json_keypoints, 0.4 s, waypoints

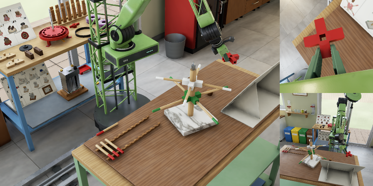R 759 269 966, 10 51 -85, 95 -32 -8, 23. Base. Camera 1888 -1117 1972, -67 46 -58, 58 81 -4
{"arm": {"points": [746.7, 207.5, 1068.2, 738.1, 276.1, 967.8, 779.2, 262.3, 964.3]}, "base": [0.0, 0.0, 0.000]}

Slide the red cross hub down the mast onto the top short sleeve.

{"arm": {"points": [794.6, 117.6, 1160.5, 813.0, 171.5, 1054.5, 828.3, 158.8, 1052.5]}, "base": [0.0, -0.1, 0.000]}
